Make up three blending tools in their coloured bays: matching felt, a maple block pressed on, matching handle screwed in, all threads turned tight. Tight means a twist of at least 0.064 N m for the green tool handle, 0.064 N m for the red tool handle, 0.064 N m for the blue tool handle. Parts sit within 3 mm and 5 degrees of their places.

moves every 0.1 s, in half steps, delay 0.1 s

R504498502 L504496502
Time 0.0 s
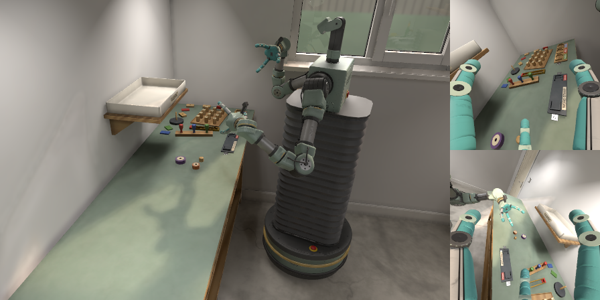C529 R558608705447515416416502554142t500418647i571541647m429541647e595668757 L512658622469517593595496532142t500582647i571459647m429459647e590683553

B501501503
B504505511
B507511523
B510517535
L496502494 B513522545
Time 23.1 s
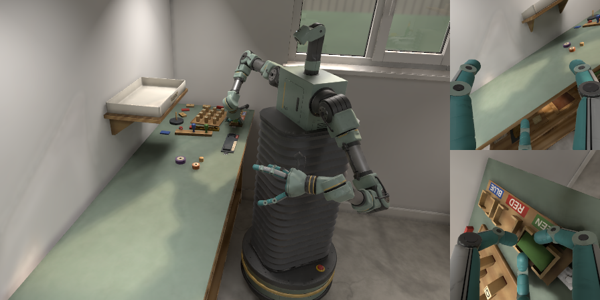C529 R525713740517573567486569429030t500479632i522511632m478508630e541618740 L541658488411517542542496591142t500582647i571459647m429459647e645683497

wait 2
R507502505
R507500505
R507498505
hold
R507502505
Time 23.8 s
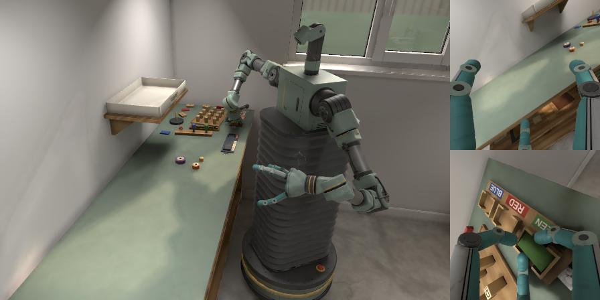C529 R525712740517573567486569429030t500479632i522511632m478509630e541618740 L541658488411518542542496591142t500582647i571459647m429459647e645683497

R507504505
hold
R507504505
hold
hold
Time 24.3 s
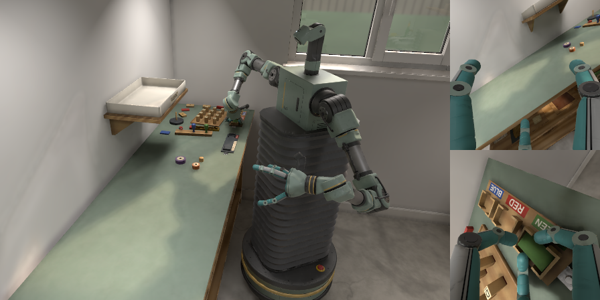C529 R525712740516573567486569429030t500479632i522511632m478508630e541618740 L541658488411517542542496591142t500582647i571459647m429459647e645683497

hold
R507502505t500498500i498501499m501503502
Rt500494501i502503500m498505503
Rt500491501i504504501m495506503
Rt500492501i505504501m495506503
Rm494507504
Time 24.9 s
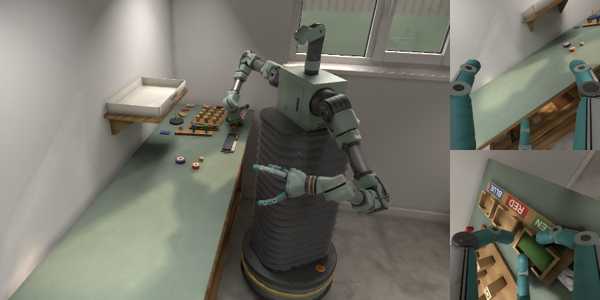C529 R525712740517573567486569429038t500472633i524514632m477509629e542618740 L541658488411517542542496591142t500582647i571459647m429459647e645683497

Rm494508505
R502502505m493509505
Rm493510506
Rm493511506
Rm493511507
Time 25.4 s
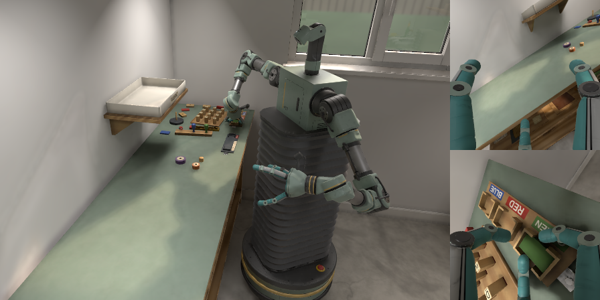C529 R526712740517573567486569429045t500469633i527516633m474514631e542618740 L541658488411517542542496591142t500582647i571459647m429459647e645683497

R501496503m497505503
R501490503
R501478503m497504502
R501466503m497502501
R502448501m501498499e519470506
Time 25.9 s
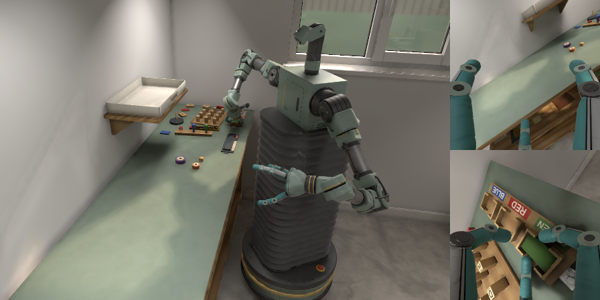C529 R525710741517573567486569429049t500469633i527516633m471519635e542616741 L541658489411518542542496591142t500582647i571459647m429459647e645683497

R503438499m502496499
R503434499m503497499
R504438502i501500500m501498499
R502450501
R502464501
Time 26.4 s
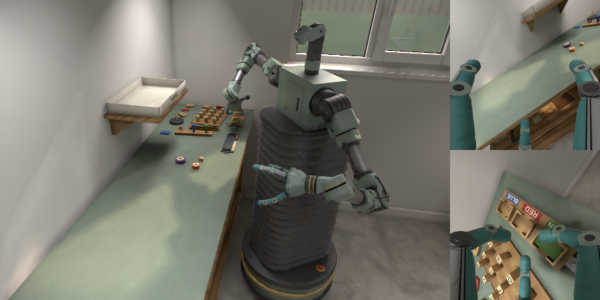C529 R526697741517573567486569429047t500469633i527516633m473516633e547608742 L541658489411518542542496591142t500582647i571459647m429459647e645683497

hold
R502492501
hold
hold
B499499500
B494491499
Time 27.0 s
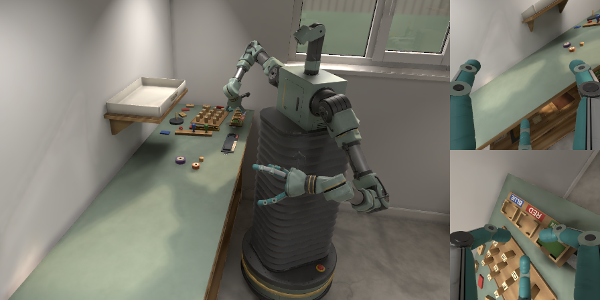C529 R526694741517573567486569429047t500469633i528516633m473516633e549605742 L541658489411518542542496591142t500582647i571459647m429459647e645683497

B486478499
B479464498
B474457497
B473456497
B476462498
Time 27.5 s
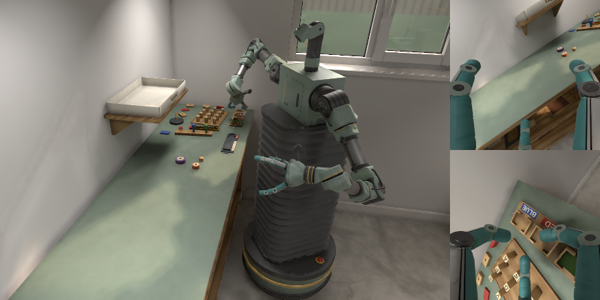C529 R530694759518573566485569429047t500469633i528516633m473516633e552604757 L544658507411518543542496590142t500582647i571459647m429459647e647683511

B484473498
B493488499
hold
hold
hold
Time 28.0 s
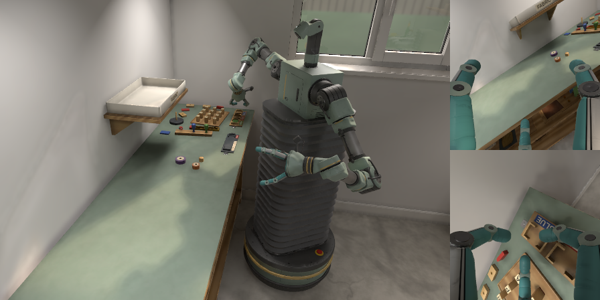C529 R533694770518573566485569429047t500469633i528516633m473516633e555605771 L545658517411517543543495590142t500582647i571459647m429459647e649682525

hold
hold
hold
hold
hold
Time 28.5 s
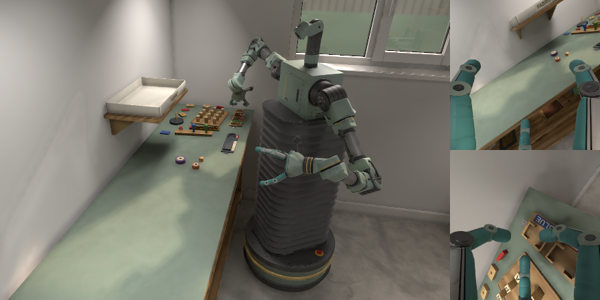C529 R532694770518573566485569429047t500469633i528516633m473516633e555604770 L545658518411518543543496590142t500582647i571459647m429459647e649683524

hold
hold
hold
R493494497500496500500
R481490488500492500500
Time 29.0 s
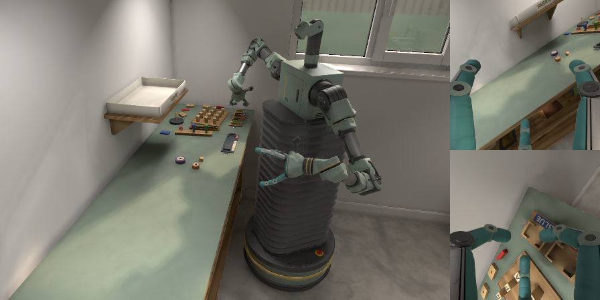C529 R532694770518572566485569429047t500469633i528516633m473516633e555605770 L545658517411518543543496590142t500582647i571459647m429459647e649683524

R460486475500484500500
R443486466499476502500
R424490454499466502500
R410494446499460502500
R402500443499458502500
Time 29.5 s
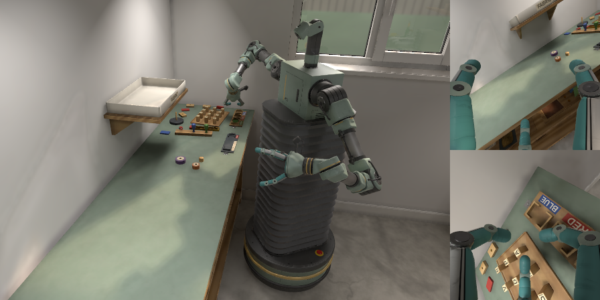C529 R520692763506573568498568427047t500469633i528516633m473516633e552609770 L545658517411518543543496590142t500582647i571459647m429459647e649683524

R398502443499458502500
R398506443499458502500
R399508441497456501500
R400508442497456501500
R400508442499456502500
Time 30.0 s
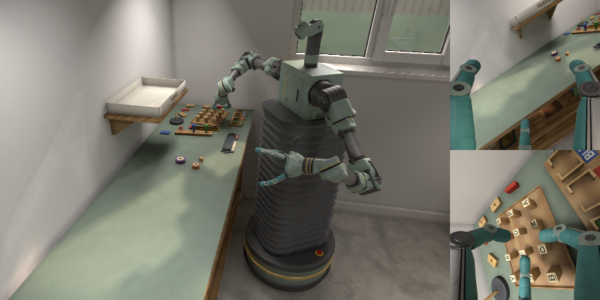C529 R495694750483574565522567429047t500469633i528516633m473516633e542624766 L545658517411518543543496590142t500582647i571459647m429459647e649683524

R400510442499456502500
R399512441499456502500
R398512443499456502500e463542468
R398514443497456501500
R398514443497456501500
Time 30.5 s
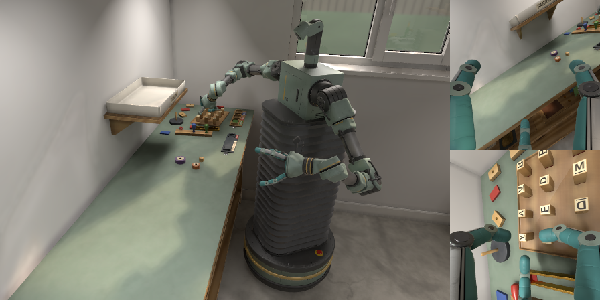C529 R471697736462574556544567440047t500469633i528516633m473516633e534637760 L545658517411518543543496590142t500582647i571459647m429459647e649683524

R398516443497456501500
R398516443499456502500
R398516443499456502500
R398516443497456501500
R397516445497456501500
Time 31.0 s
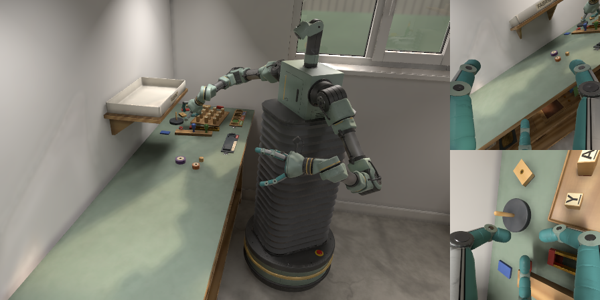C529 R446701723447575539562566458047t500469633i528516633m473516633e526645751 L545658517411518543543496590142t500582647i571459647m429459647e649682524

R397520445497456501500
R401522447497458501500
R410522450497462501500
R423520460499468502500
R443518470498476504500
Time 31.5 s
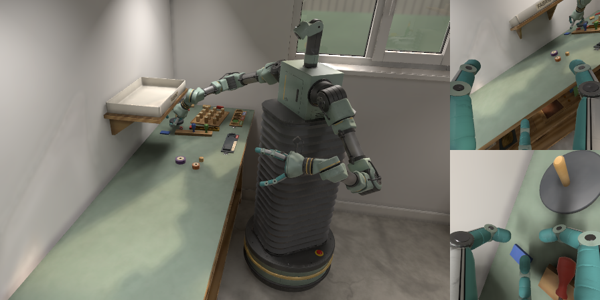C529 R423707710438576519573565479047t500469633i528516633m472516633e517651740 L545658517411518543543496590142t500582647i571459647m429459647e649682524

R463512480499482502500
R482506491
hold
hold
hold
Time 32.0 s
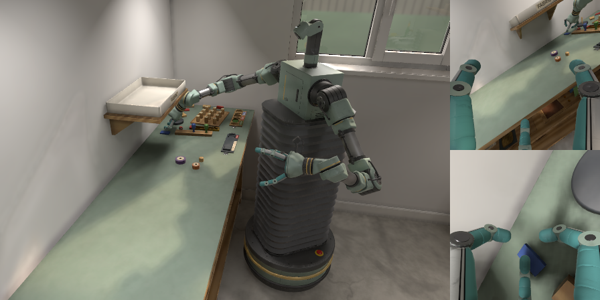C529 R416709706436576512574565486047t500469633i528516633m472516633e514653734 L545658517411518543543496590142t500582647i571459647m429459647e649682524

hold
R501500492
R499502482
R496506468
R494510461499498502500
R494516461
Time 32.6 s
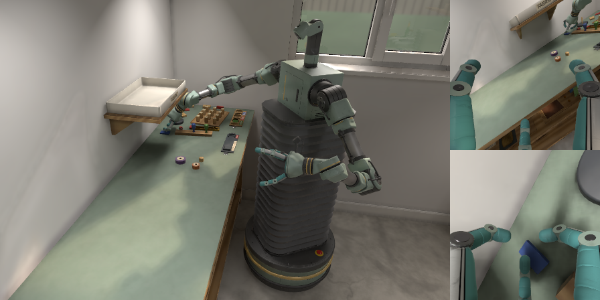C529 R415710703436576512574565486047t500469633i528516633m472516633e513653732 L545658517411518543543496590142t500582647i571459647m429459647e649682524

R498518469
R499518480
R500514489t500503500i497499500m503498500
R502510496t500507500i494497500m506497500
R504506500t500501498i497498498m503499498
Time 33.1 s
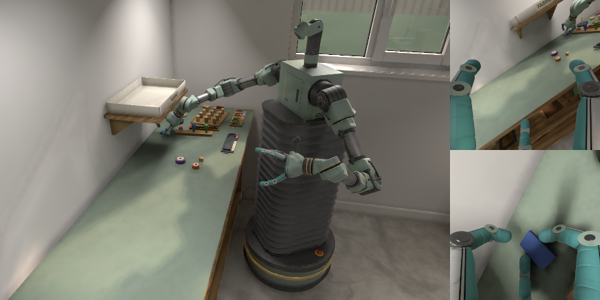C529 R414715697435575512574566486044t500470633i526515633m474515633e511657727 L545658517411518543543496590142t500582647i571459647m429459647e649682524

R506504500t500505500i497499500m503499500
R504504500t500501500i499500500m501500500
Rt500503500i496499499m504498499
Rt500502499i496499498m504498498
hold
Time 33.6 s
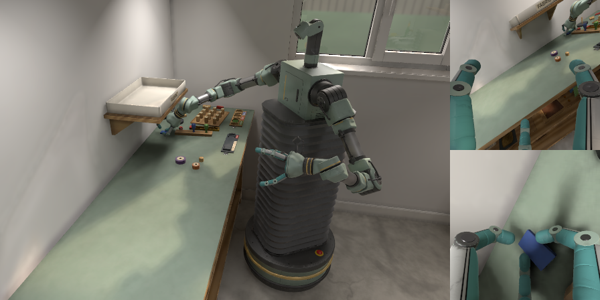C529 R415716697435575512574566487035t500475632i524512632m477512632e511657727 L545658517411517543543496590142t500582647i571459647m429459647e649682524

R502500501
Ri496500499
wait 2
R502496501
R501490503
R501482507
